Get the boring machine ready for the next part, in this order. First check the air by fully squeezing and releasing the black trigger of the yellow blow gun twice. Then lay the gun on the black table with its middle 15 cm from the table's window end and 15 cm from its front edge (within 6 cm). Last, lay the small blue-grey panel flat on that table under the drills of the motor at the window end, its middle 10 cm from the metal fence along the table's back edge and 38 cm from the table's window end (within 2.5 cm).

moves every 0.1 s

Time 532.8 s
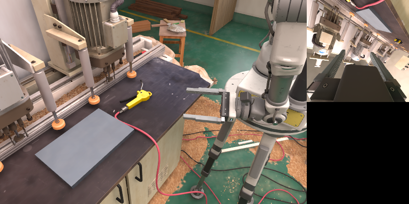C540 R524618389402507521483538409080e566531361

hold
R494502505498501500500
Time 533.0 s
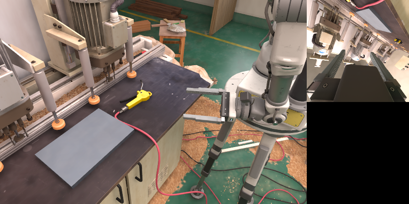C540 R524618389402507521483538409080e566531361

R485506514495503499500
R479510520491506498500
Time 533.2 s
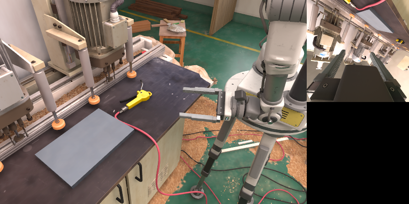C540 R521619392403509523481535408080e564532363

R480510522487509497500
R483509520484511497500
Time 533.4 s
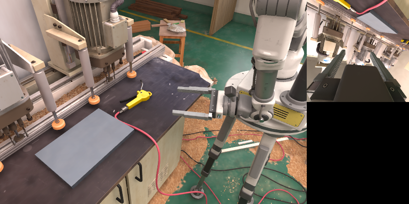C540 R517621396405513528476526407080e560531366

R486509518482512497500
R488508516482512497500
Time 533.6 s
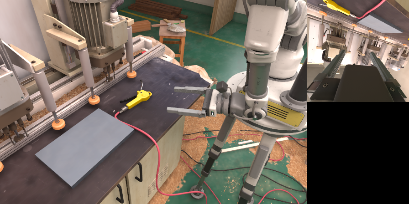C540 R514623400408519534468515406080e557528371

R489508515483512497500
R489508515483512497500
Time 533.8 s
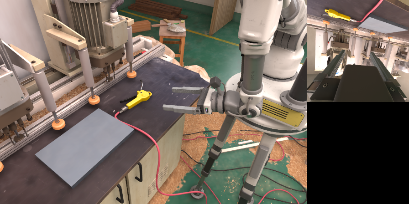C540 R512625403412525539461505408080e554525376

R489508516482512497500
R490508516482512496500
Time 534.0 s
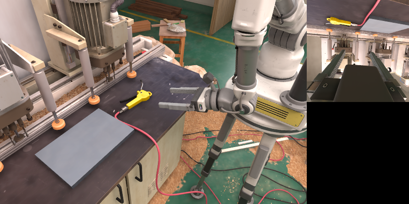C540 R510626406416532543453494412080e553522381

R490508515482512496500
R490509514483511497500
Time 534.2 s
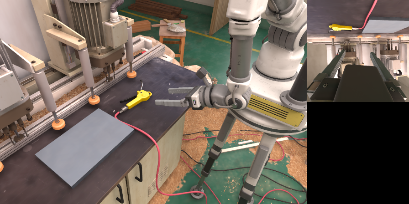C540 R508628409420540545446485417080e552518387

R490508515483512497500
R491508515483512497500
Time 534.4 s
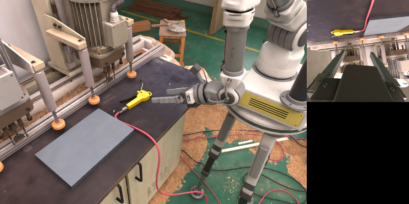C540 R506630412425547547439477425080e551516392

R491508515482512497500
R491509515482511497500
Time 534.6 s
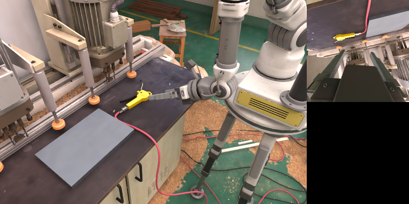C540 R504631415430554547432469433080e550513398

R491509515483511497500
R491509515483512496500
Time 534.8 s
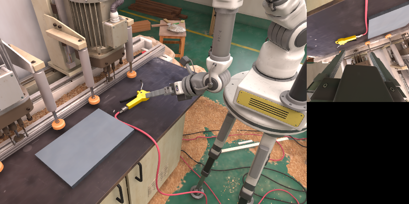C540 R502633418435561545427464443080e550511403

R492509514483512496500
R492508514482512497500
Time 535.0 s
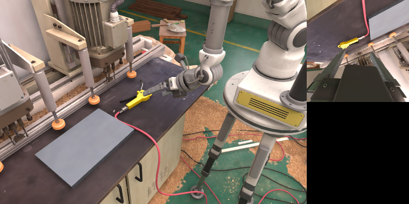C540 R500635421440568543421459454080e550509409

R492508514482512497500
R492508514483511497500
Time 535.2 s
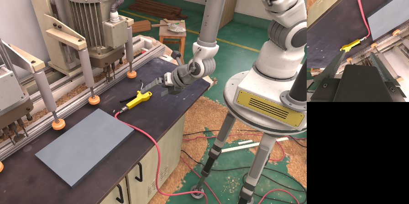C540 R499636423445574539417456466080e550508414

R492508514483511497500
R492508514483512497500
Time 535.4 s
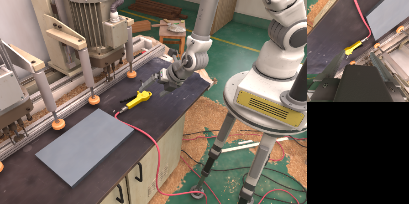C540 R497638426449579534414455478080e550507419

R492508513482512497500
R492508513482512497500
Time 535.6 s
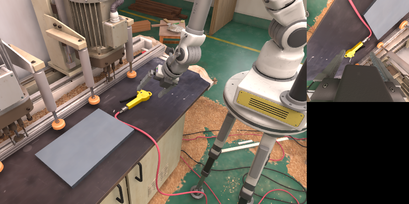C540 R495640429454584528411455491080e551506424

R492508514482512497500
R492508514483512497500
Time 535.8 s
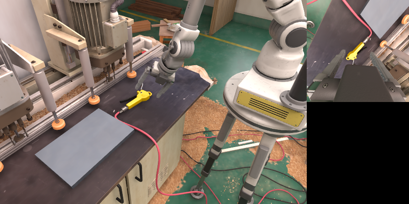C540 R494641432458588521410456504080e551506429

R493508513483512497500
R493508512483511497500
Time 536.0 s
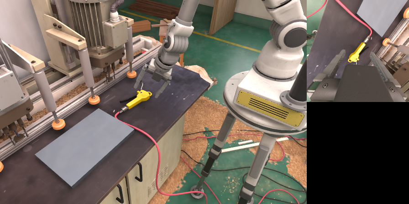C540 R492643434461591514410459516080e550507434

R493508513482511497500
R492508513482512497500
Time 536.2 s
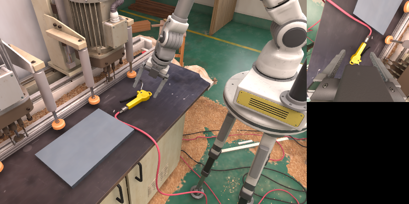C540 R491645437464593505411464528080e550508439

R492508513483512497500
R492507512483512497500
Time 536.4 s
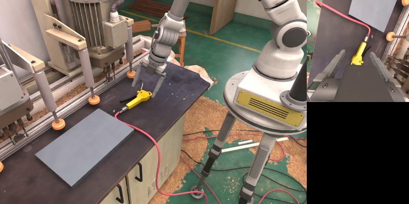C540 R489646439466594497413470540080e548509440

R493507513483511497500
R493508513483511497500
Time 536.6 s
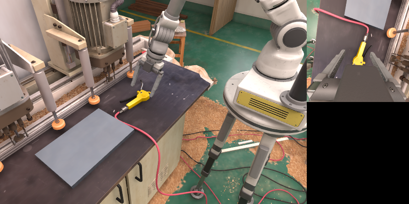C540 R488648442468594488416477550080e546511440

R492508513482512497500
R491509515482512497500
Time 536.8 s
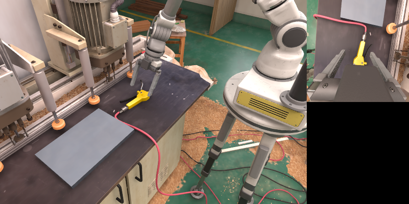C540 R486649444468593479420486559080e544514443

R489511518483512497500e488521527
R489512521486510498500
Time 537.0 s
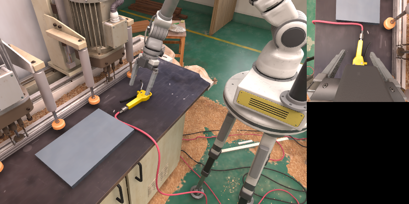C540 R484652448469591471425495566080e541518447

R489512521491506499500
R492509516495503499500
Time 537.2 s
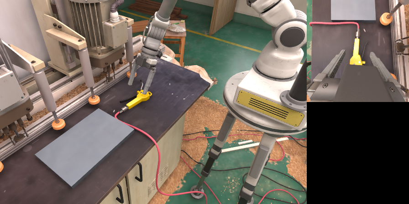C540 R482654452468589468428499569080e539522452

hold
hold
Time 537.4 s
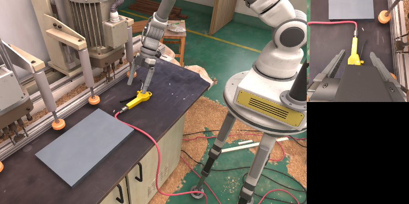C540 R481655453468589467428501569080e538524453

hold
hold
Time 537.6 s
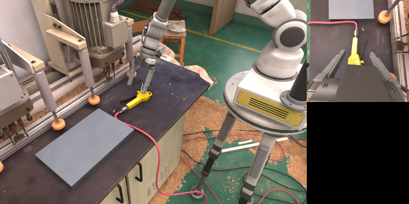C540 R481655453468589467428500569080e538524453

R497509497500500500496
R494517495500500500492
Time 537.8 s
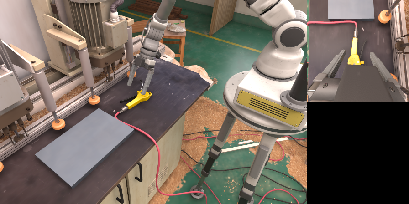C540 R481657453468589467428501569073e538525453

R492523493500501500500
R491523492500501501497
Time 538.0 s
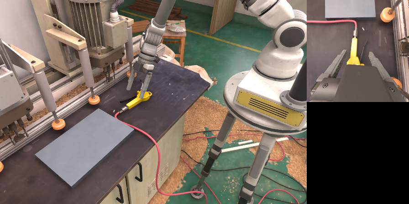C540 R479661451468589467428500570069e535528454

R492521492
R493518494
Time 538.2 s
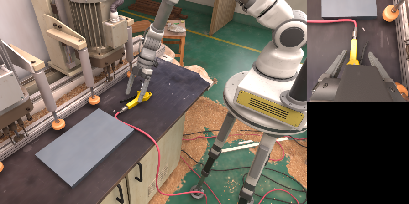C540 R477665450468589467429500570069e533532455

R495513496
R497509497
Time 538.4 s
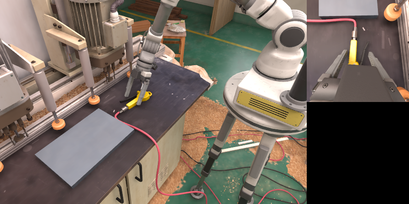C540 R477668449468589467429500570069e532534455

hold
R499501499
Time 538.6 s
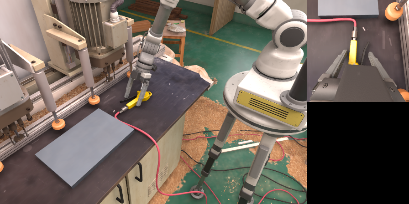C540 R476668449467589467429500570069e531535455

hold
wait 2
R500500500500500500460
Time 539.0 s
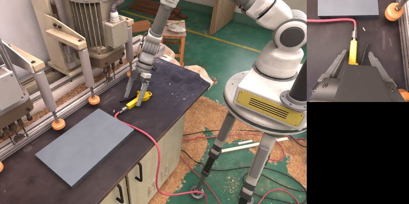C540 R476668448467589467429500570069e531535455

R500500500500500500460
R500500500500500500461
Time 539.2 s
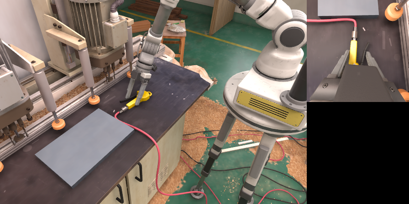C540 R476668448467589467429500570046e531535455

hold
hold
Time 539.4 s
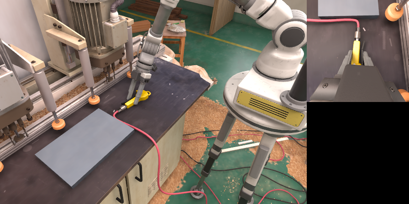C540 R476668448467589467429500570034e531535455

hold
hold
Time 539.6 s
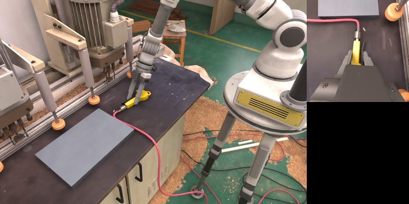C540 R476668448467589467429500570034e531535455

hold
hold
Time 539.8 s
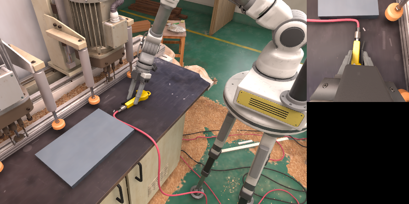C540 R476668448467589467429500570034e531535455

hold
hold
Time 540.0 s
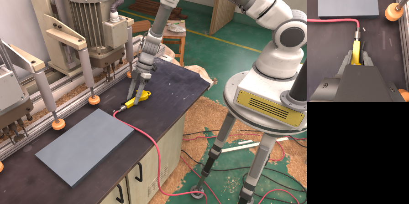C540 R476668448467589467429500570034e532535455

R500500502501499500526
hold
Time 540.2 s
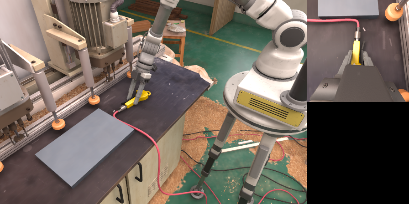C540 R476668448467589467429500570041e531535455

R500500501
R500500499500500500500
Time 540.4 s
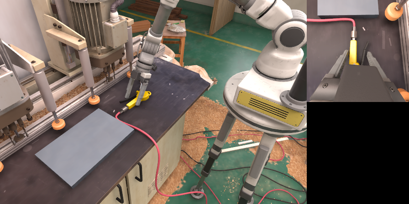C540 R476668449468589467429500570060e531535455

hold
hold
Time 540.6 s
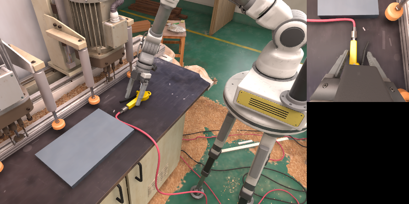C540 R476668449468589467429500570060e531535455

hold
hold
